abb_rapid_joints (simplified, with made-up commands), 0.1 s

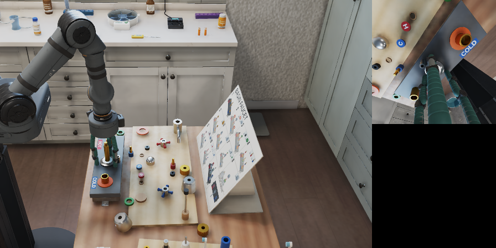R joints 64 -90 41 135 -1 5 35, 367 -22 65, 0 0 -100, -17 -98 0, 64. Torso joints 869. Base. Camera 532 -1168 1093, 9 79 -60, 100 -8 4
MoveAbsJ [63.6,-90.1,40.9,135.0,-0.9,5.0,35.0], v10, fine, tool0;
g_MoveTo 63.8;
Set_torso [869.0];
Set_base [0.0,0.0,0.0];

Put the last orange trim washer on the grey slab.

MoveAbsJ [64.5,-91.1,39.5,134.7,-1.6,6.9,34.7], v60, fine, tool0;
Set_base [-0.1,0.0,0.0];
